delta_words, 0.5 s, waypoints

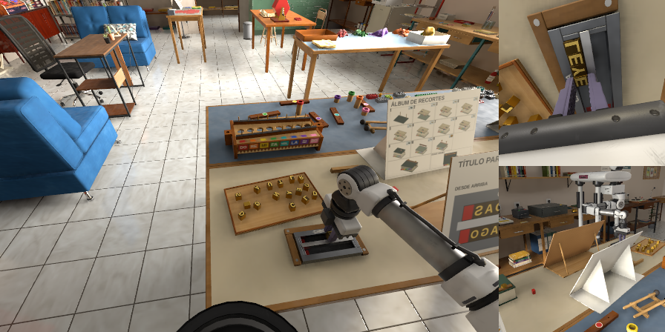R 238 568 315, 0 100 1, 15 1 -99, 20. Base. Head -8 43. Camera 607, 0 69 73, 100 0 0

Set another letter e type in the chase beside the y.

R right 0 cw 1 open 15 B500500500
